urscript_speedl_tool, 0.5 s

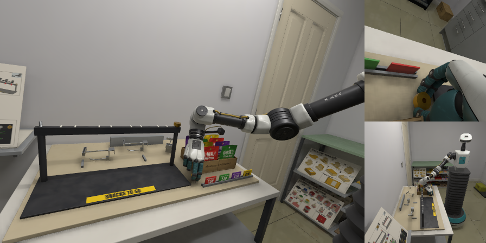R 102 351 586, 0 100 0, -4 0 -100, 22, tips 15 28 124, 24 65 125, 7 66 125, -10 40 59, -21 39 54. Base. Camera 1230, 3 24 97, 99 -14 0

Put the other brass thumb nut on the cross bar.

speedl(in_tool([-0.030, 0.034, -0.087, 0.00, 0.00, 0.05]), a=5)
rq_move(236)
set_thumb([0.000, 0.000, 0.000])
set_index([0.000, 0.000, 0.000])
set_middle([0.000, 0.000, 0.000])
set_ring([-0.002, 0.003, -0.004])
set_little([-0.002, 0.003, -0.005])
set_base([0.000, 0.000, 0.000])
